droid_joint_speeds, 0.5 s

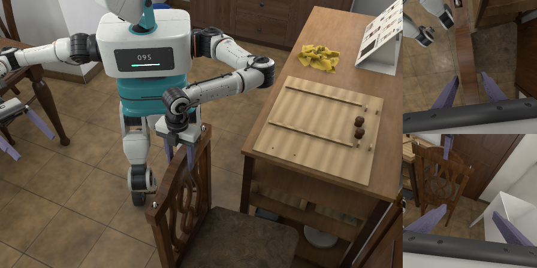R joints -39 75 56 112 -57 65 -64, 436 -347 1035, 52 67 -53, 85 -45 27, 128. L joints 102 30 -90 93 100 -94 36, 482 117 973, 3 -2 -100, 45 89 0, 62. Torso joints 314. Base. Camera 1215 184 1880, -69 0 -73, 3 100 -3

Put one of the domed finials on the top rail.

[0.00, 0.00, 0.00, 0.00, 0.00, 0.00, 0.00, 0.00, 0.27, -0.01, 0.12, -0.04, 0.08, -0.22, -0.03, 0.52, -0.001, 0.000, 0.000, 0.000]
